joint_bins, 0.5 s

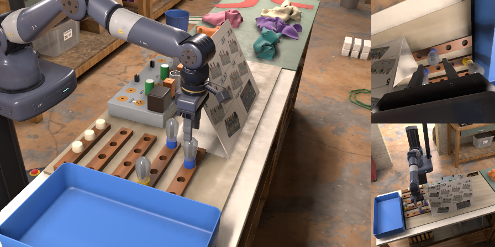R joints 2 68 28 0 85 -9, 717 -24 150, -1 1 -100, 12 -99 -1, 49. Torso joints 513. Base. Camera 1073 -789 750, -36 74 -57, 89 46 4

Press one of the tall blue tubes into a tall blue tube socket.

128 133 135 128 115 128 113 128 128 128 128
